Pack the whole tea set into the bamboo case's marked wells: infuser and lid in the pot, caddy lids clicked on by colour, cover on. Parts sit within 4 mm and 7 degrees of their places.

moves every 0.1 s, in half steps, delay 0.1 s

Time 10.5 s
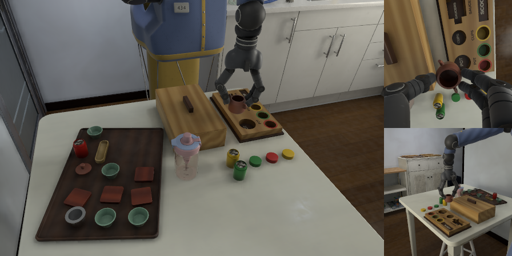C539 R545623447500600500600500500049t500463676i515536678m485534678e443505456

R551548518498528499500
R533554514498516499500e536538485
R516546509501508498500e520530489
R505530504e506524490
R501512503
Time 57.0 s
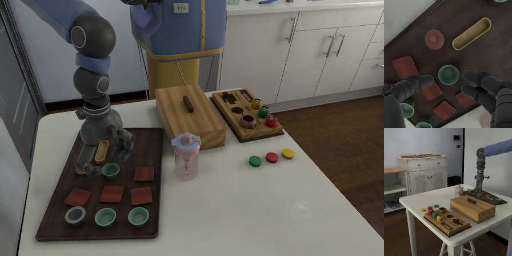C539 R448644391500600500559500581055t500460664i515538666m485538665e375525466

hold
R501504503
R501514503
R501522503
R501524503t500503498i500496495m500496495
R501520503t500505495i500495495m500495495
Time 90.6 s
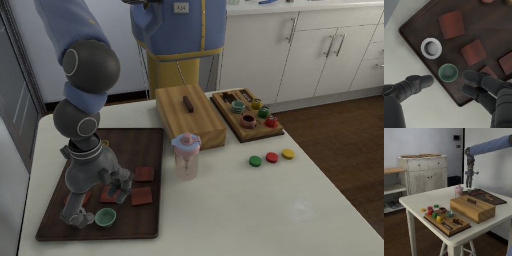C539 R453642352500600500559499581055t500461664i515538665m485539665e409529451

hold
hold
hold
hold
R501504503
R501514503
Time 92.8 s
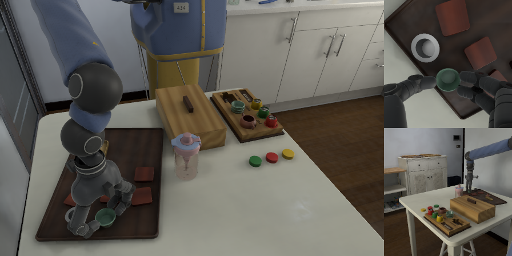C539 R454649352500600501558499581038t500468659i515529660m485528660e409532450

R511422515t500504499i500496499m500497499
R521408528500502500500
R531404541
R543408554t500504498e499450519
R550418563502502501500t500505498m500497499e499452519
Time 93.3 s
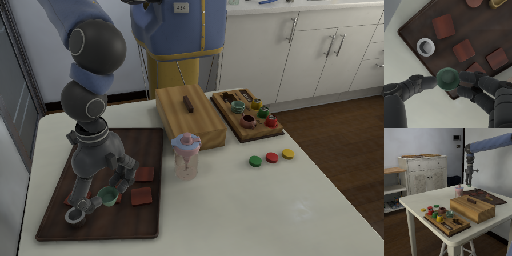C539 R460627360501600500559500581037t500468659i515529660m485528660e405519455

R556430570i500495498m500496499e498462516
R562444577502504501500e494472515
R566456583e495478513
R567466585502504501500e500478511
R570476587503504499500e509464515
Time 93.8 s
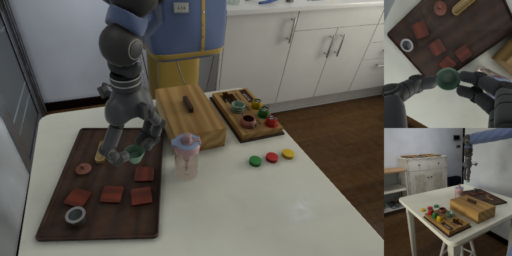C539 R474614378500600499561501579037t500468659i515529660m485527660e402509460

R572484588503504499500e514466512
R572488590503504499500e510482506
R572494590501504498500e509496499
R572500590503504499500e512500496
R572502590503504499500e520500493
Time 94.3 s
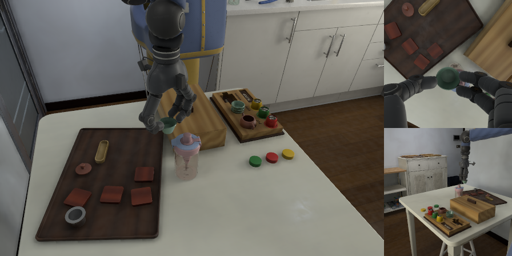C539 R493611401500600499564501576037t500468659i515529660m485527660e405503463

R573504590503504499500
R573506592503504499500
R572508590503504499500
R572508588500504500500e536502491
R572510590500504500500e542498491
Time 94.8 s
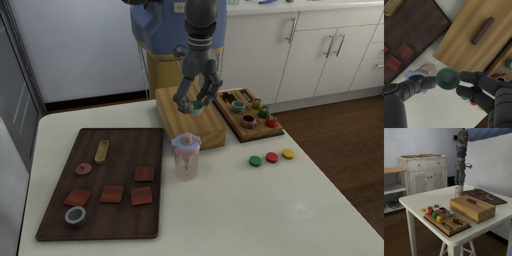C539 R513613427500600499568501574037t500468659i515529660m485527660e413502461

R572512590503504499500e543502489
R570514587503504499500e546506487
R569518586503504499500e551510486
R570520589501504498500e555510486
R568522588e562512486
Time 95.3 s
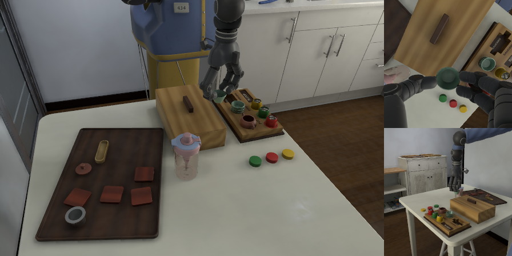C539 R532618450500600500571500571037t500468659i515529660m485527660e428502459

R567526585503502499500e566516486
R566536583503504499500e569522485
R558542571
R543548554
R525546534
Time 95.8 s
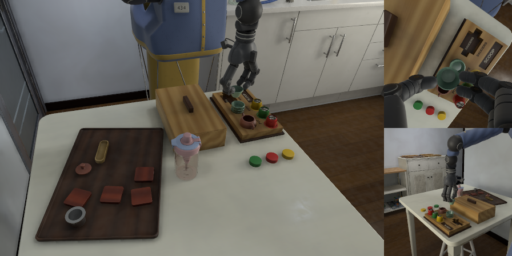C539 R546627468500600500572500569037t500468659i515529660m485527660e446506455

R511536515
R502522505
hold
hold
hold
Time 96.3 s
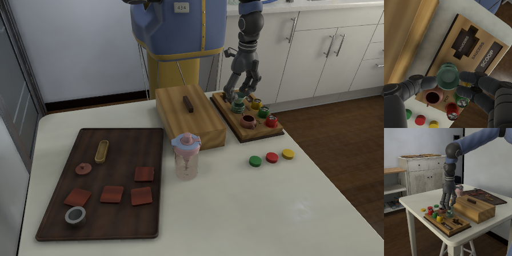C539 R549634471500600500572500569037t500468659i515529660m485527660e448510453

R504502500t500506497m500498499
R505508498
R503510499
R502508501
R502508501
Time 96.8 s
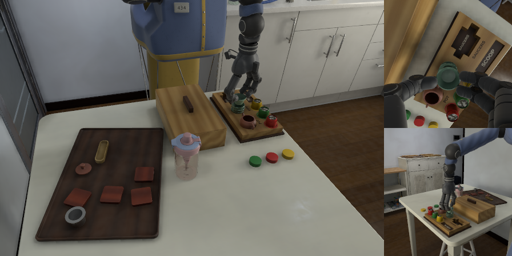C539 R549637470500600501572499569037t500469659i515530660m485527660e449512453

R501510503
R501514503e503508497
R499516502
R499512502
R501508503
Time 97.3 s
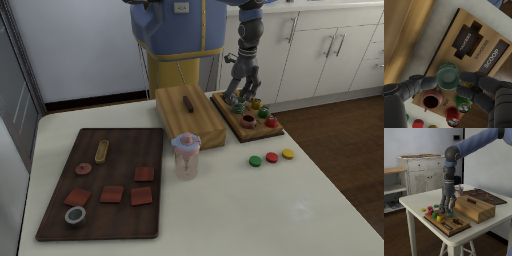C539 R549640470500600500572500569037t500469659i515530660m485527660e450514452

hold
hold
R501498503
hold
Rt500504498i500496499m500498499
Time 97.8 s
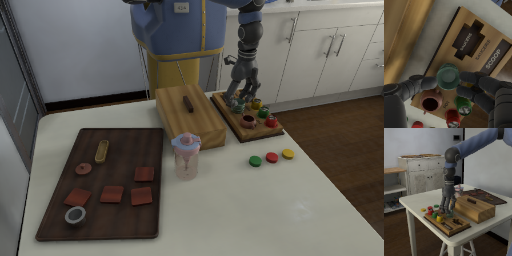C539 R549641470500600500572500569037t500469659i515530660m485527660e450514452

Rt500501500i500499500m500499500
Rt500499500i500501500m500501500
Rt500498500i500502500m500502500
Rt500496500i500504500m500504500
Rt500495500i500504500m500507500
hold
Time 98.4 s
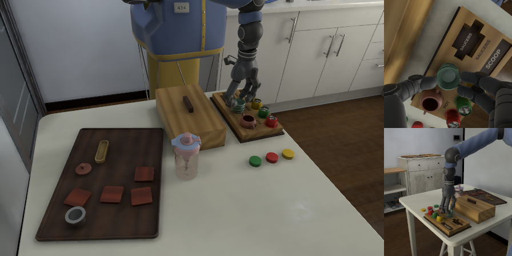C539 R549641470500600500572499569042t500466659i515532661m485530660e450514452

Rt500498500
R502496501
R500482500
R493464495t500499503i500502503m500502503
R477446478
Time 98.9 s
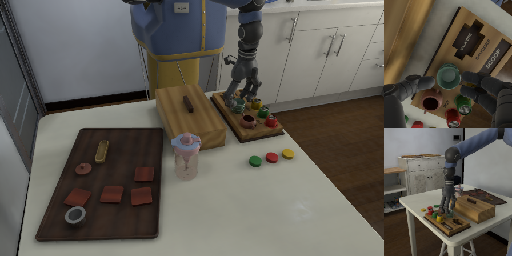C539 R549638470500600500572499569049t500463659i515535661m485535661e448512452

R458438459t500499502i500502502e440466515
R443440442e427468516
R435450432e421480513
R429460426e420490511
R426464422e424492512
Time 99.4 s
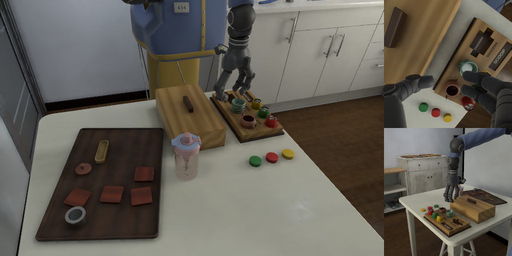C539 R535625456501600501572499569052t500462661i515537663m485537663e429505456

R425470424e430496513
R425474424e434498514
R424476422e438500514
R424478422e445502512
R424482422e450504512
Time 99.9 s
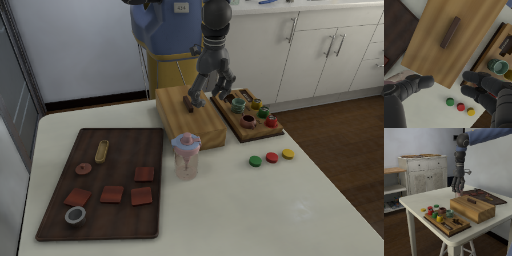C539 R515618434501600501572498569052t500462661i515537663m485537663e410504460

R426484422
R424486422
R424488422
R424494422e469506507
R424496422497500503500e476504505
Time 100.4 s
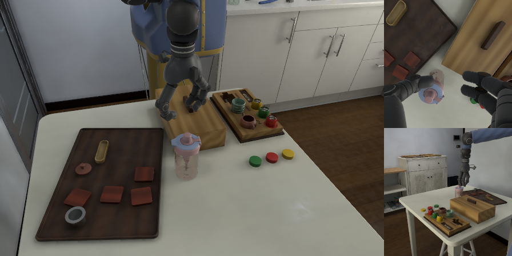C539 R492615410501600502572498569052t500462661i515537663m485537663e399506463

R424496422e480510502
R422500421e482514501
R422504421e486516498
R424506422e491518494
R424510422e497518492
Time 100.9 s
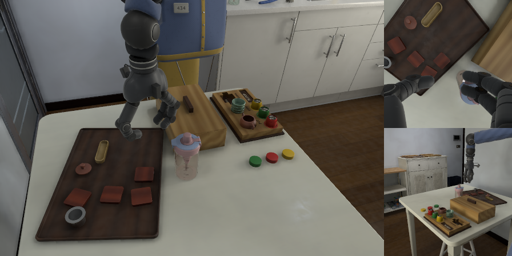C539 R471616389501600501572499569052t500462661i515537663m485537663e394509464

R426512422e503520488
R426516422e508524486
R426520422e513526484
R427526425e517532479
R429532426e521536476
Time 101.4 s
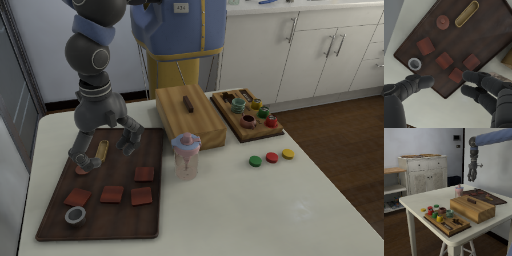C539 R452621369501600501572499569052t500462661i515537663m485537663e395514460

R433546432e525546471
R441558439e525552471
R458566455e519554473
R476564473e510560476
R491550490e496558483
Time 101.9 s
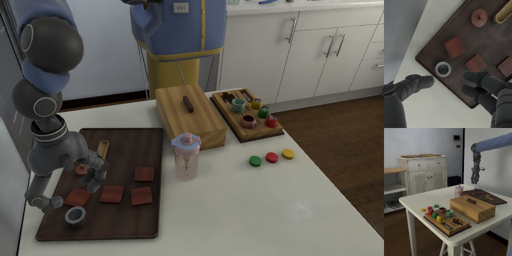C539 R436636353500600501572499569052t500462661i515537663m485537663e400526454

R498532499
R501512503
R503502503
hold
hold
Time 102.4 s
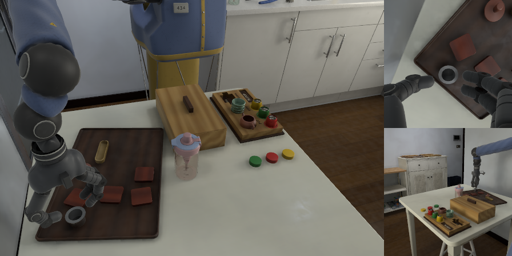C539 R436642352500600500572500569052t500462661i515537663m485537663e398530453

R501504503
R501514503
R501522503
R501524503t500505498i500496497m500496497
R501520503i500495497m500495497
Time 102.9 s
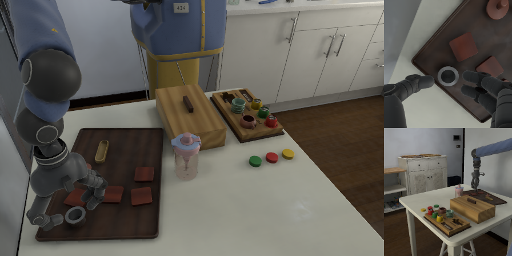C539 R436647352500600500572500569050t500463661i515536663m485536663e398533453

R501514503
R501506503t500500499i500501501m500501501
Ri500499499m500499499
Rt500497501i500498499m500498499
Rt500500501i500496498m500496498
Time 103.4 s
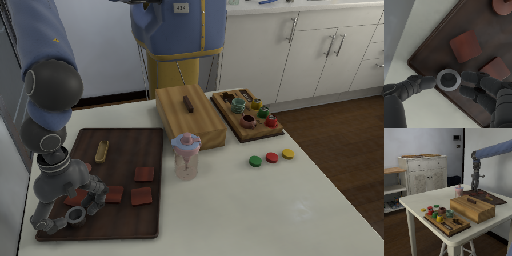C539 R436650352500600500572500569044t500465659i515532660m485532660e398534452

Rt500503500i500495500m500495500
Rt500504499i500495500m500495500
Rt500504499i500496501m500496501
Rt500501499i500501500m500495500
Rm500495500
